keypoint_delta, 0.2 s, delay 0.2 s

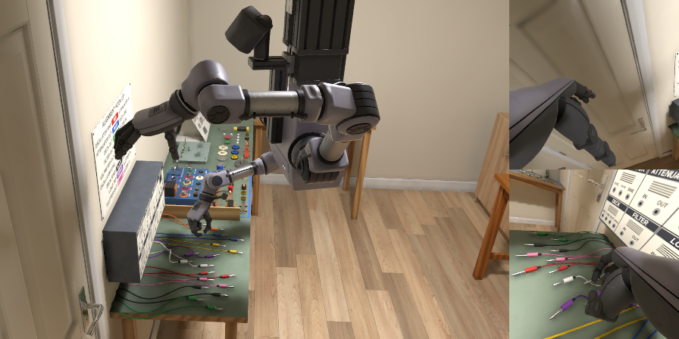R -164 1197 1686, 17 97 -18, -71 -1 -71, 7, tips 16 31 109, 22 62 109, 5 44 75, -11 40 66, -27 38 60. L -213 483 986, -17 98 14, 98 16 8, 96, tips 15 12 123, 26 -105 124, 5 -106 125, -16 -106 122, -40 -102 103. Base. Camera 2103, 2 47 88, 100 -4 0

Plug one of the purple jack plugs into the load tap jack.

R498552493473506517492502505t500500500i500500500m500500499r500500500l500500500 L500500500 B500500500
